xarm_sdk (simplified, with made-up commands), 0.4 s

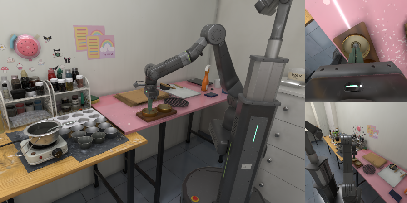R -4 533 838, 0 0 -100, 93 37 0, 2. Base. Camera -1077 441 1292, 93 7 -36, 9 -99 5
arm.set_servo_cartesian([-4.4, 533.0, 837.5, 179.8, 0.3, 111.7])
arm.set_gripper_position(13)
base.move(0.0, 0.0, 0.0)

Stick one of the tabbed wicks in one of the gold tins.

arm.set_servo_cartesian([-4.1, 532.5, 832.8, 179.8, 0.3, 111.7])
arm.set_gripper_position(21)
base.move(0.1, 0.0, 0.0)
